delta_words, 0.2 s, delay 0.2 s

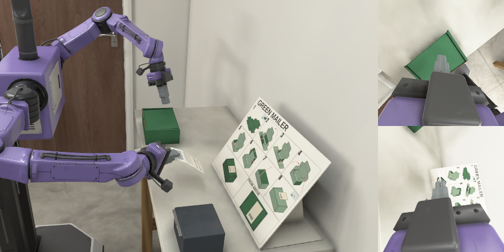R -14 577 930, 54 27 80, 35 -93 7, 0. L -62 570 1321, 27 94 -21, -61 0 -79, 0. Base. Camera 1606, 3 46 89, 100 -6 0

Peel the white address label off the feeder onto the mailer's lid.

R left 14 down 3 away 113 tipaway 1 tipright 2 open 1 L right 0 open 3 B500500500
